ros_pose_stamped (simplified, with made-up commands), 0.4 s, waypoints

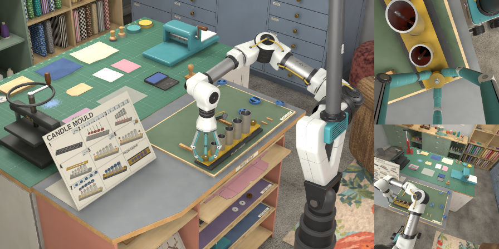R 440 169 908, 0 0 -100, -63 78 0, 22, tips 0 -16 199, 17 6 199, -15 11 199. Base. Camera -685 1620 2275, 54 -64 -55, -76 -65 1
pose: {position: {x: 0.4396, y: 0.1694, z: 0.9083}, orientation: {x: 0.335, y: -0.942, z: 0.001, w: 0.002}}
gripper: {position: 0.0220}
thumb: {thumb_x: 0.0000, thumb_y: -0.0163, thumb_z: 0.1986}
index: {index_x: 0.0169, index_y: 0.0061, index_z: 0.1992}
middle: {middle_x: -0.0146, middle_y: 0.0105, middle_z: 0.1988}
base: {forward: 0.0000, left: 0.0000, turn_left: 0.000}

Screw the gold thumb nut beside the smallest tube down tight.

pose: {position: {x: 0.4399, y: 0.1696, z: 0.9086}, orientation: {x: 0.318, y: -0.948, z: -0.001, w: 0.002}}
gripper: {position: 0.0069}
thumb: {thumb_x: 0.0000, thumb_y: 0.0056, thumb_z: 0.1909}
index: {index_x: -0.0142, index_y: -0.0027, index_z: 0.1867}
middle: {middle_x: 0.0091, middle_y: -0.0125, middle_z: 0.1863}
base: {forward: -0.0001, left: 0.0001, turn_left: 0.000}
